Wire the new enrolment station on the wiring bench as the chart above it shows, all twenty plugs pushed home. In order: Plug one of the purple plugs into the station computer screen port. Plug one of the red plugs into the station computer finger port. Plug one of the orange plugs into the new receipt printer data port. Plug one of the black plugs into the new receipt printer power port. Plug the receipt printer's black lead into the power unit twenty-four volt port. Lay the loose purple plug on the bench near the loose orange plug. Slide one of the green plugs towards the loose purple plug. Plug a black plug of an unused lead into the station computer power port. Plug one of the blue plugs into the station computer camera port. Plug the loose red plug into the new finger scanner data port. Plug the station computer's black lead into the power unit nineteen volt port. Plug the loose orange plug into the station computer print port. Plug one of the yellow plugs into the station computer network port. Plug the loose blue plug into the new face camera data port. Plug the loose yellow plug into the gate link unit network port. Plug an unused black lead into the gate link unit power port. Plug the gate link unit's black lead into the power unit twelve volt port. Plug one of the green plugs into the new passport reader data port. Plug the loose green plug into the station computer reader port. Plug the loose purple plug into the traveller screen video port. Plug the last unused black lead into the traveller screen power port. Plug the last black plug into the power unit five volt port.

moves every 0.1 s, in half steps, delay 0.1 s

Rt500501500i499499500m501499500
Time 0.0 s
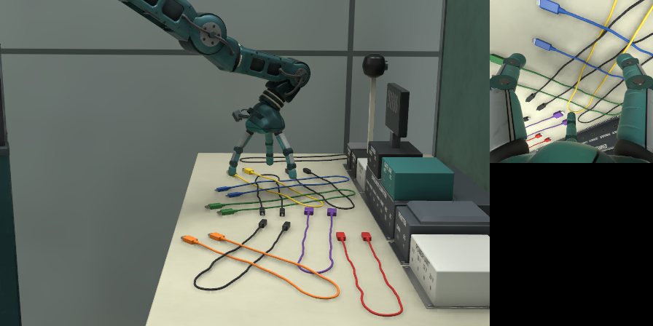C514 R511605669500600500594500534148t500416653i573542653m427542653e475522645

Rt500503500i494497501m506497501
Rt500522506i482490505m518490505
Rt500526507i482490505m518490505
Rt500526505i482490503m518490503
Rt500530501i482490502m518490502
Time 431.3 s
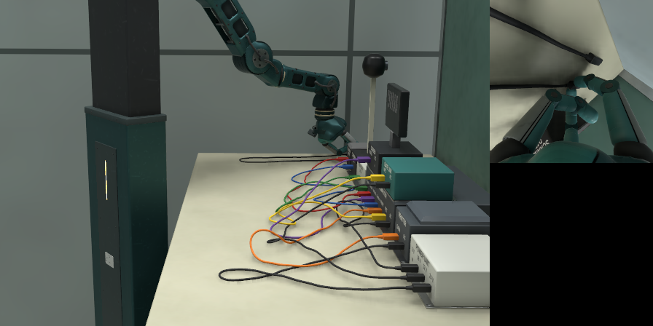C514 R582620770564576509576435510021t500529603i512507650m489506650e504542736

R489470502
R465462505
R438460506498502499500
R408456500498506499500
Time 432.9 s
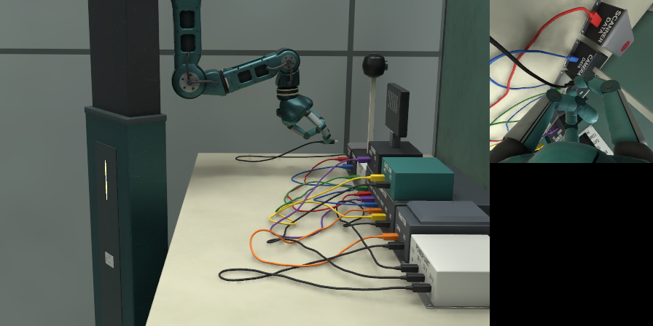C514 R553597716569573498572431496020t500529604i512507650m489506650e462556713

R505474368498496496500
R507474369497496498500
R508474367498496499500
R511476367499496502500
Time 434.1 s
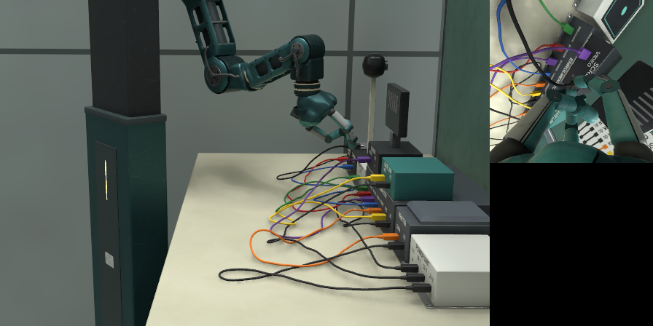C514 R559585648567574503574433502021t500529603i512507650m489506650e488549690

hold
hold
hold
hold
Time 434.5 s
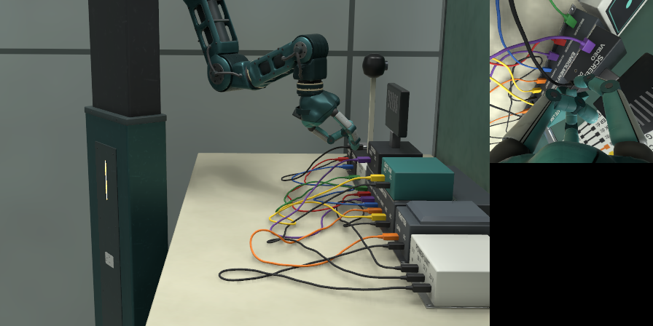C514 R560585645566575503575434502021t500529603i512507650m489506650e489548688

hold
R503520499
R506540502
R509550501
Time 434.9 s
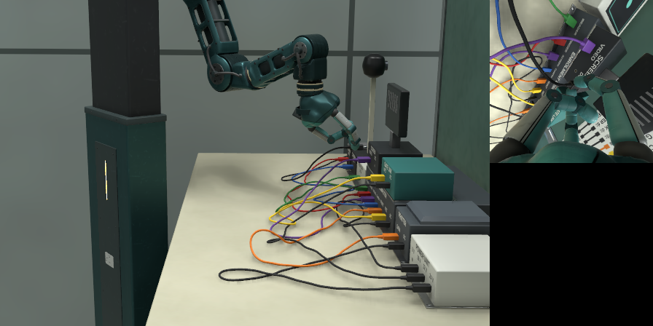C514 R560586645566575502575434502020t500529604i512507650m489506650e489548688

R512544501
R517532500
R519518501
R514506500
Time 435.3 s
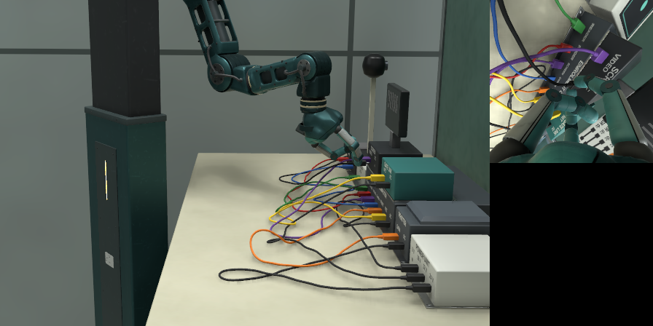C514 R563595645566575503575434502021t500529603i512507650m489506650e490548689

hold
hold
hold
hold
R502500501
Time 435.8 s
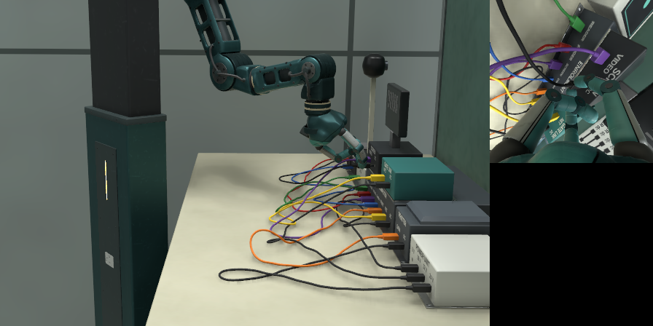C514 R565596645566575502575434502020t500529604i512507650m489506650e491548688

R504500501
R507500500
R507500500
R510498500
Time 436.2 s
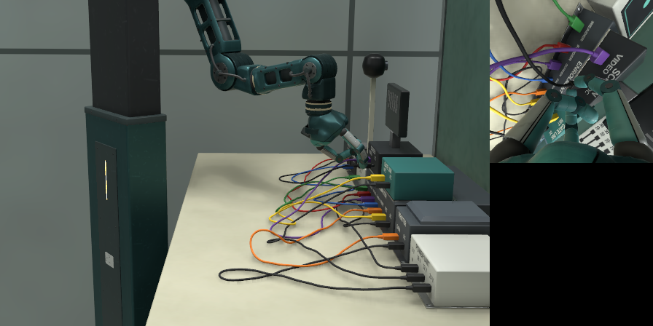C514 R565596645566575503575434502020t500529603i512507650m489506650e491548688

R513500499
hold
R508500498
hold
